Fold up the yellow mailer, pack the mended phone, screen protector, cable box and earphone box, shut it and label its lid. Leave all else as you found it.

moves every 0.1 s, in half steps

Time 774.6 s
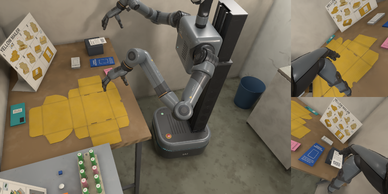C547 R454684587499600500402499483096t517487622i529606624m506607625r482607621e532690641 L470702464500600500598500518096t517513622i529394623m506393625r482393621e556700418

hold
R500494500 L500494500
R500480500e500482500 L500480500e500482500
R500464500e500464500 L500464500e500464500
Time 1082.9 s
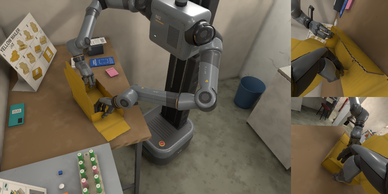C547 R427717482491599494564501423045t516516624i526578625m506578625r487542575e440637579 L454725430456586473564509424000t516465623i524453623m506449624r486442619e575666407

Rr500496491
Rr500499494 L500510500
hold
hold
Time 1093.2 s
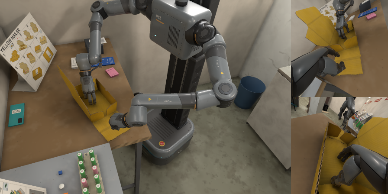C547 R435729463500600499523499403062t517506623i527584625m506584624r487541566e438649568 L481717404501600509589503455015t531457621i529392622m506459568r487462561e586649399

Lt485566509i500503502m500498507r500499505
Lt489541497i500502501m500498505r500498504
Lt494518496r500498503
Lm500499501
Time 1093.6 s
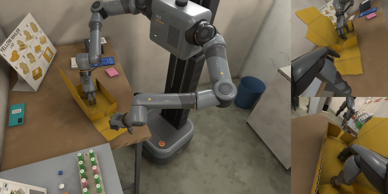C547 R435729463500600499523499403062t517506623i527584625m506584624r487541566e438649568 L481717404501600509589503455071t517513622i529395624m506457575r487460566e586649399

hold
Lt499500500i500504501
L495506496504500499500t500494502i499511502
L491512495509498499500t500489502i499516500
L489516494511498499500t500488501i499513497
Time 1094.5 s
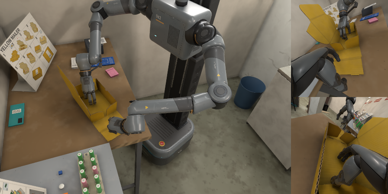C547 R435729463500600499523499403062t517506623i527584625m506584624r487541566e438649568 L479721403502598520590507457036t517491618i527421612m506456575r487460567e582653401

L491520497511500499500t500495498i500503499
L488522498509500499500t500504503i500500499
L487526500510498497500t500499498i500499500
L489530502507500498500t500494496i500504499m500500499r500500499e480512504
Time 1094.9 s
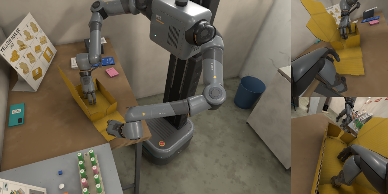C547 R435729463500600499523499403062t517506623i527584625m506584624r487541566e438649568 L478726404503596528590509458031t517487612i527421611m506456575r487460567e578657402

L490534505504500499500t500487495i499510497m500500497r500500497
L491532501t500500497i500500498m500500501r500500501
L494528504t500503498i500497500m500500501r500500501
L495522503t500506499i501494500r500500502
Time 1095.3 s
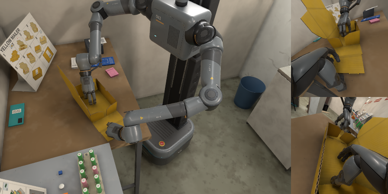C547 R435729463500600499523499403062t517506623i527584625m506584624r487541566e438649568 L477732405503596529590510458027t517484608i527424609m506456575r487460566e575660403

L495520503
L492514506
L487510513
L486510516
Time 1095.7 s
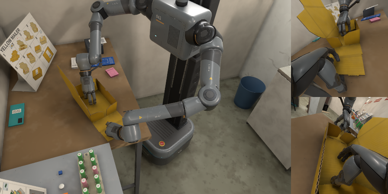C547 R435729463500600499523499403062t517506623i527584625m506584624r487541566e438649568 L476733406503596529590510458030t518486608i527422609m506456575r487460567e574661404

L487510514
L488510511
L490510509
L491508508
L491504508t500498499
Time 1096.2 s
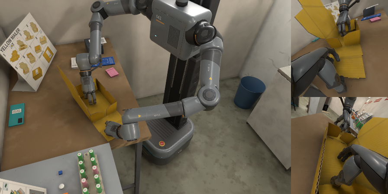C547 R435729463500600499523499403062t517505623i527584625m506584624r487541566e438649568 L475733408504596528590509458031t517487608i527422609m506456575r487460567e573661404

L492498506504500501500
L492494506505498504500t501497499
L492486504504498506500
L492476506504498508500
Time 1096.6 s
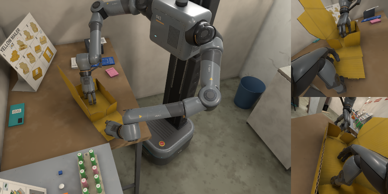C547 R435729463500600499523499403062t517505623i527584625m506584624r487541566e438649568 L475731408501595530590512459031t516487609i527422609m506456575r487460567e575661404

L489466509498498512500t502497499
L485460512490498516500t502497499e530480491
L483456518483498518500e535472489
L482454523476498519500t502496498
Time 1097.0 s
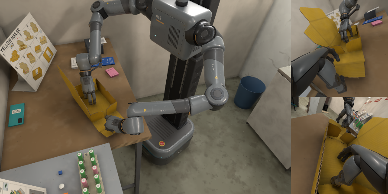C547 R435729463500600499523499403062t517505623i527584625m506584624r487541566e438649568 L474724408493597525590517459031t517486609i527422609m506456575r487460567e581657402

L478458528477502518500
L476464532483508511500
L478474526490510505500t500501500
L479482525497512503500t499503501
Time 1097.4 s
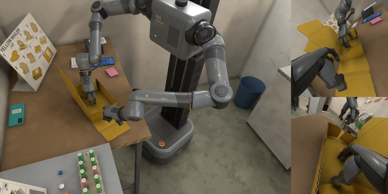C547 R435729463500600499523499403062t517506623i527585625m506584624r487541566e438649568 L470715414483598511586520453027t519482607i527422609m506456575r487460567e583653400

R498528506 L480490523500512500500
L480496521500510500500
L480502523500510500500
L480504521501508498500
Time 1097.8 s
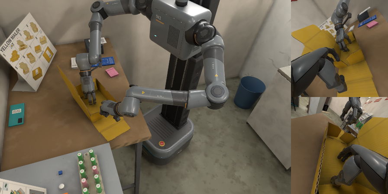C547 R435729463500600499523499403062t517506623i527584625m506584624r487541566e438649568 L466713420483598511581521445030t518485608i527422609m506456575r487460567e579654401

L485504514501506498500
L492504506
hold
hold
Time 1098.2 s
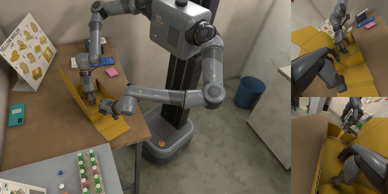C547 R435729463500600499523499403062t517506623i527584625m506584624r487541566e438649568 L464713422484598512580520443030t518485608i527422609m506456575r487460567e577655401

L512520470510494491500
R499528508 L529536445517488480500
L537544434518486477500
L536544436518486477500e497502501
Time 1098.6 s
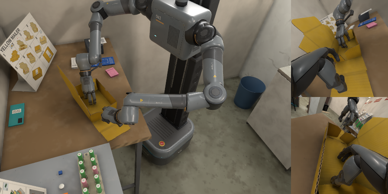C547 R435729463500600499523499403062t517506623i527584625m506584624r487541566e438649568 L470719413493598521586516451030t518485608i527422609m506456575r487460567e578656401

L532552443515488480500e490506503
L527558452512490483500
L513558473
L500552494
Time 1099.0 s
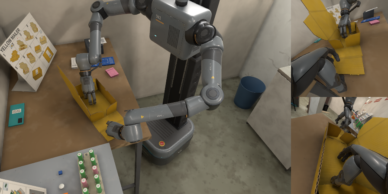C547 R435729463500600499523499403062t517506623i527584625m506584624r487541566e438649568 L477730404503595530590511458030t518485608i527422609m506456575r487460567e576659403

L489534509
L485514514
L486512516t499500500
L487512514
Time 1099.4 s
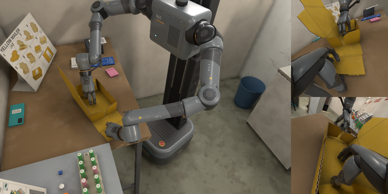C547 R435729463500600499523499403062t517506623i527584625m506584624r487541566e438649568 L476733406503596529590510458030t518485608i527422609m506456575r487460567e574660404

L487512513
L488512511
L490512509
hold
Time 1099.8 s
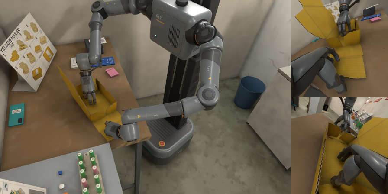C547 R435729463500600499523499403062t517506623i527584625m506584624r487541566e438649568 L474733407503596528590509458031t517487608i527422609m506456575r487460567e573660404

hold
L491508508
L491504508t500498499
hold
L492502506t501497499
L492498506503498503500
L492494506504498508500
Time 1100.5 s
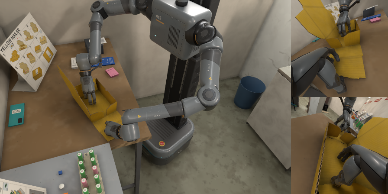C547 R435729463500600499523499403062t517505623i527584625m506584624r487541566e438649568 L475733407503596529590510459031t516486608i527422609m506456575r487460567e574660404

L492490506505498510500t502497499
L490486505506498508500
L490484505501498509500
L491482508498496512500
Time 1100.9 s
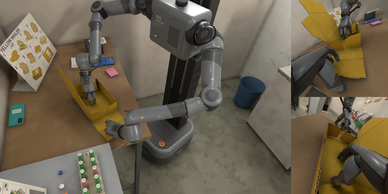C547 R435729463500600499523499403062t517505623i527584625m506584624r487541566e438649568 L474731407497595531590516460031t516486609i527422609m506456575r487460567e577661404

L491488508t502496498
hold
L489500507499500502500
hold
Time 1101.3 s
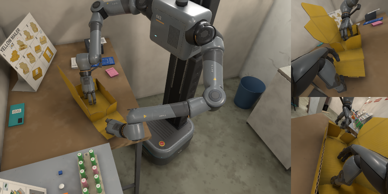C547 R435729463500600499523499403062t517505623i527584625m506584624r487541566e438649568 L475728407493595530590519461029t517485608i527422609m506456575r487460567e579661404

Lt502498499
L489498509
L489490509497498508500e512492496
L490480511494498517500
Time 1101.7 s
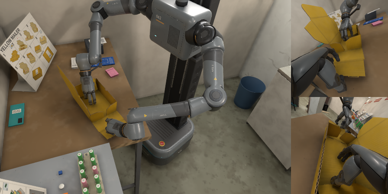C547 R435729463500600499523499403062t517505623i527584625m506584624r487541566e438649568 L474728407490595528590521461029t517485608i527422609m506456575r487460567e580660403

L489472515491498520500t502498499
L488468517490498522500
L487468521488500521500
L484470522487502519500
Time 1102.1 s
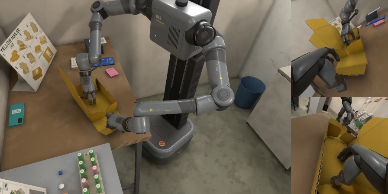C547 R435729463500600499523499403062t517505623i527584625m506584624r487541566e438649568 L473721409475595520586531459028t518484607i527422609m506456575r487460567e588658403

L482474523490504511500t501500500
L482476521496506505500
L484480516499506502500t499502500
R500528506 L484484516500506500500t499502500
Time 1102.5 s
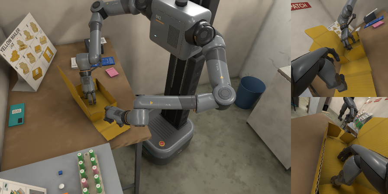C547 R435729463500600499523499403062t517506623i527585625m506584624r487541566e438649568 L470715414470594517582534454028t519484607i527422609m506456575r487460567e588657402

L484490516497508497500
L482494515496508492500t499501500
L480498516495508490500
L481500519493508489500e467486493
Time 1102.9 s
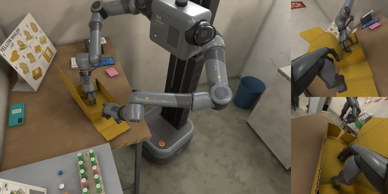C547 R435729463500600499523499403062t517506623i527584625m506584624r487541566e438649568 L467713418476596516581529449029t518485608i527422609m506456575r487460567e583656402

L480502521493508489500e467484493
L478502520493508489500e467490497
L485504512496504492500
hold
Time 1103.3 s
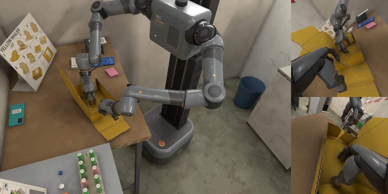C547 R435729463500600499523499403062t517506623i527584625m506584624r487541566e438649568 L464713422483598513580521443029t517485608i527422609m506456575r487460567e577654401

L496502499
hold
L498506493501500498500
R499528508 L511518474508494490500
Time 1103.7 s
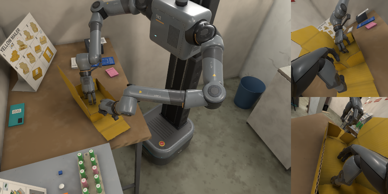C547 R435729463500600499523499403062t517506623i527584625m506584624r487541566e438649568 L464713421484598513580521444029t517485608i527422609m506456575r487460567e577654401

L527530452517488482500
L534538442520486479500
L535540440520486479500
L534542442517488480500
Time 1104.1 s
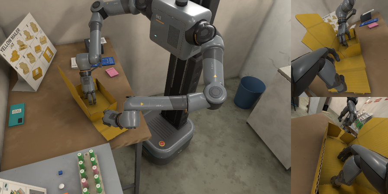C547 R435729463500600499523499403062t517506623i527584625m506584624r487541566e438649568 L472720411495597524587516454029t517485608i527422609m506456575r487460567e578655401

L533548448512492483500
L516552472508496490500
L497550495e485516508
L487532508
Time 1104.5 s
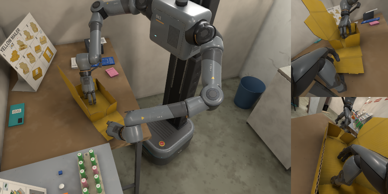C547 R435729463500600499523499403062t517506623i527584625m506584624r487541566e438649568 L477730405502595531590512459029t517485608i527422609m506456575r487460567e576659403

L486512510
L489504509
L492502506
L492498504499498502500
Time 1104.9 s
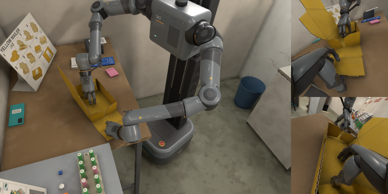C547 R435729463500600499523499403062t517506623i527584625m506584624r487541566e438649568 L475732407502595531590512458029t517485608i527422609m506456575r487460567e574660403

L492494504
L492494506501498504500
L489496509500498506500
L489494509496500507500
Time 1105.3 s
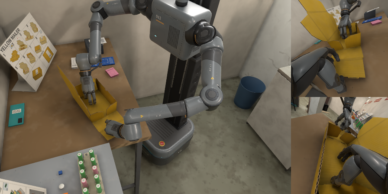C547 R435729463500600499523499403062t517505623i527584625m506584624r487541566e438649568 L474730408498595530590514460031t516487608i527422609m506456575r487460567e576659403

L490492509493500508500
L490490509490498511500
L490486511487498513500t502498499
L489484513482500515500t502497499
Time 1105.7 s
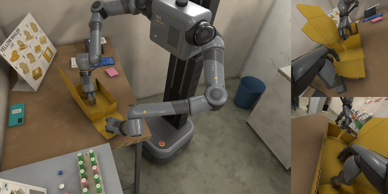C547 R435729463500600499523499403062t517505623i527584625m506583624r487541566e438649568 L474727408491597522589518459032t516487608i527422609m506456575r487460567e581658402

L489482515482502515500
L485482518485504512500
L483484520491506508500t502496499
L482484523496508505500
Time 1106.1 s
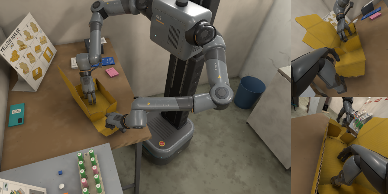C547 R435729463500600499523499403062t517505623i527584625m506584624r487541566e438649568 L473722410483598511586520454031t517487608i527422609m506456575r487460567e585655401

L479486525499508502500
L478490526500508500500
L478494526502508501500
L483502520503506499500t502497499e487498500
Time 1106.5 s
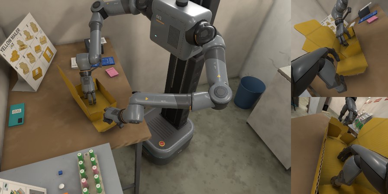C547 R435729463500600499523499403062t516505623i527584625m506584624r487541566e438649568 L470718413482598510584520449030t517485608i527422609m506456575r487460567e582654401

hold
hold
hold
L494514504
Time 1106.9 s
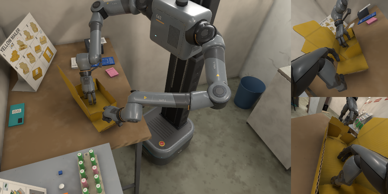C547 R435729463500600499523499403062t516505623i527584625m506584624r487541566e438649568 L469717414483598511583520448027t518483607i527422609m506456575r487460567e581653401

Lt500501500
L497508503502502501500t500501501
R500528506 L497502501502504501500t500502501
L504492495503506503500t500502501
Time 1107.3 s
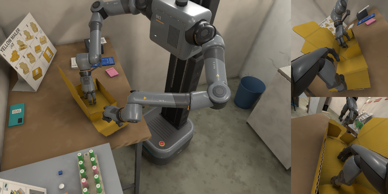C547 R435729463500600499523499403062t516505623i527584625m506584624r487541566e438649568 L470716415483598512581521446029t518484608i527422609m506456575r487460567e581653401

L512488483506508508500
R500528506 L523504470507508511500t499501500
L531528460508508509500
L527554463511510512500
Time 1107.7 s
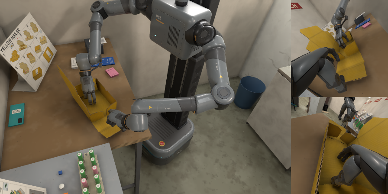C547 R435729463500600499523499403062t516505623i527584625m506584624r487541566e438649568 L475719408476596518576530442030t517486608i527422609m506456575r487460567e586656402

L517568476513510513500
L496556501511504512500
L478532522508500509500
L467508535504500506500e484510503
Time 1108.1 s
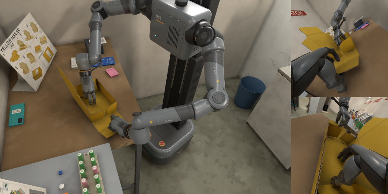C547 R435729463500600499523499403062t516505623i527584625m506584624r487541566e438649568 L474728410469591526571540443030t517486608i527422609m506456575r487460567e584665406

L463490540500500500500
L468472533497500497500
L475458523496500494500
L478450522493500489500
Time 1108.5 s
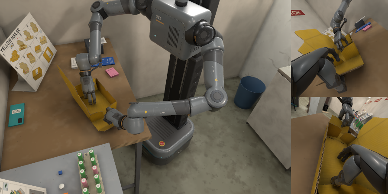C547 R435729463500600499523499403062t517505623i527584625m506584624r487541566e438649568 L469721417472593523572537441030t517486608i527422609m506456575r487460567e582662404

R499528508 L471446528490500486500
L465448535487500483500t500499500
L461454542487502483500i500501500
L459460547489504483500t500497500i500503500m500500499r500500499
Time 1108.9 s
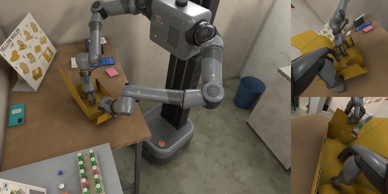C547 R435729463500600499523499403062t517505623i527584625m506584624r487541566e438649568 L463711424482597515575524438030t517486608i527422609m506456575r487460567e575653401

L455468550489504483500t500494499i499506499m500500497r500500497e442468497
L455480552491504489500t501490498i500509497e438476502
L455488552496506494500t501489498i499508498m500500497r500500497
L457500551501508498500t501485497i499508497m500500497r500500497
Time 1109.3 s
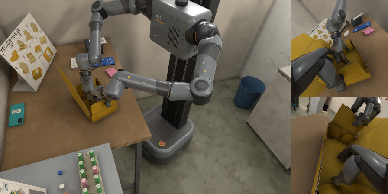C547 R435729463500600499523499403062t516505623i527584625m506584624r487541566e438649568 L455705435491599509574513434023t517483608i526431606m506456571r487459564e562648401

L461510548504510501500t501489498i500503499m500500497r500500497
L468518538509510510500t501487498i500502500m500500497r500500497
L473528531516510514500t501488498i500499501m500500497r500500497
L479540525521512518500t502482495i500503499m500500497r500500498
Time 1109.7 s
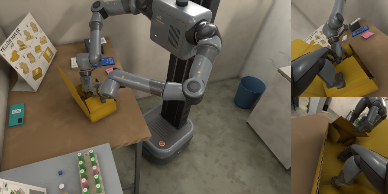C547 R435729463500600499523499403062t516505623i527584625m506584624r487541566e438649568 L450706444488598514567519428015t517477607i526434606m506456568r487458562e556653405

L485534512523512520500t501494499i500501500m500500497r500500497
L495528503523512518500t501490498i499508499r500500497
L498528499521514518500t500492499i499508499m500499499r500500498
R498528506 L498530499520512517500t500491498i499509498r500500498
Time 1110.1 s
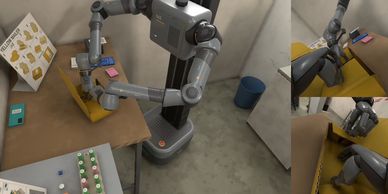C547 R435729463500600499523499403062t516505623i527584625m506584624r487541566e438649569 L448712446477592531555539427001t518466605i525441605m506456565r486457559e557663409

L496530501518508515500t501491497i500507498r500500498
L496522499512504508500t499510504i501492505m500500508r500501506
Lt499515506r500502506
Lt499518506r500501506
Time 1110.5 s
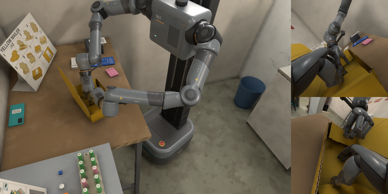C547 R435729463500600499523499403062t516505623i527584625m506584624r487541566e438649568 L447714447472587540550549428002t518466606i525439608m506456571r487458563e556668412

Lt499514504m500500504r500501504
Lt499511502m500501503
hold
Lt500506500
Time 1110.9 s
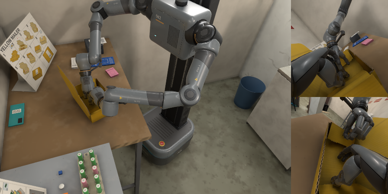C547 R435729463500600499523499403062t516506623i527584625m506585624r487541566e438649568 L447714448472587540549549428011t517474608i526436609m506456575r487459567e556668413

Lt499509500i500497500
L502494488495496496500
L503476486487494489500t500510501i501496500e510462472
L511466474484490484500t500510500i500496500
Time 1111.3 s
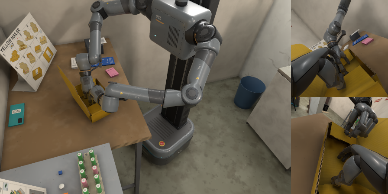C547 R435729463500600499523499403062t516505623i527584625m506584624r487541566e438649568 L448711447474590535553544427018t517479608i526433609m506456575r487459567e557665410

L522466461482486483500t500509500i500495500
L532476450484486484500t501506499i501496499
L537486441487486487500t501505500i501495500
L543500434493486489500t501504499i501496500
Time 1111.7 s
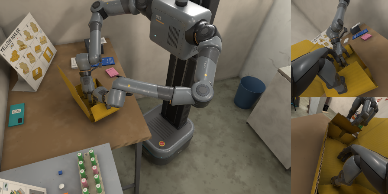C547 R435729463500600499523499403062t516505623i527584625m506584624r487541566e438649568 L456705435481596521566528430031t518489609i526426609m506456575r487459567e565655403

L547508431496486492500t500501499i500496500e552480484
L546496440497486495500t499498499i500497500e556476485
L541476453501482496500t499497499e558470486
R499528508 L534474463510474497500
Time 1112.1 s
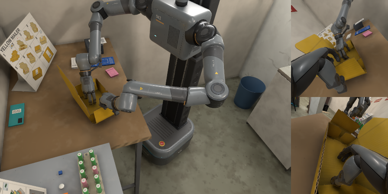C547 R435729463500600499523499403062t516505623i527584625m506584624r487541566e438649568 L467702423482597518575525439030t517486608i527423609m506456575r487459567e577650399

L525482469517466499500i500499500
L520492471518462502500
L522498474518462502500
L525502475520464503500
